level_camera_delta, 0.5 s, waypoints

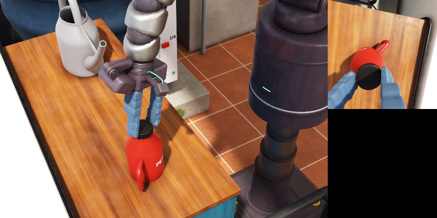R -104 768 740, -14 98 -15, -69 -21 -69, 55. Camera 949, -3 69 73, 100 4 0

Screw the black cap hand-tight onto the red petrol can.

R496512511500550500490
